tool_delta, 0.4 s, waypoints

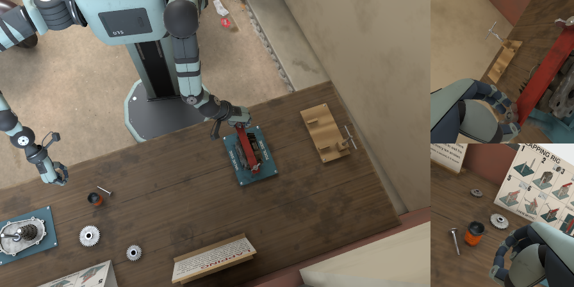R -535 1222 279, 37 93 5, 10 1 -99, 0, tips 14 33 90, 17 42 91, 6 37 57, -8 35 51. L 56 1187 450, 0 100 2, -99 0 -17, 23, tips 12 -21 104, 21 -58 106, 6 -57 105, -8 -34 55. Base. Camera 1335, -2 95 31, 100 2 0

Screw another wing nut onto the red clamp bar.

R499501500t501503499i500498499m500500500r500500500 L501500500500500514499t500500500i499502499m500500500r500500500 B500500500
